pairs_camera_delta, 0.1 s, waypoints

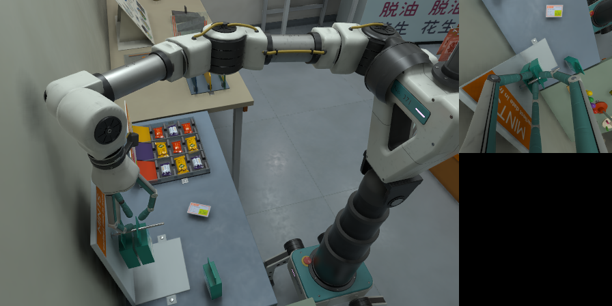R -213 145 709, -1 67 74, 73 51 -45, 19, tips 0 -15 199, 13 8 200, -16 9 200. Camera 886, 1 -67 -74

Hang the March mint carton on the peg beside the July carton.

position x=+80 y=-6 z=-7 grip=-1 thumb thumb_x=+0 thumb_y=+0 thumb_z=+0 index index_x=+0 index_y=+0 index_z=-1 middle middle_x=+1 middle_y=-1 middle_z=+0
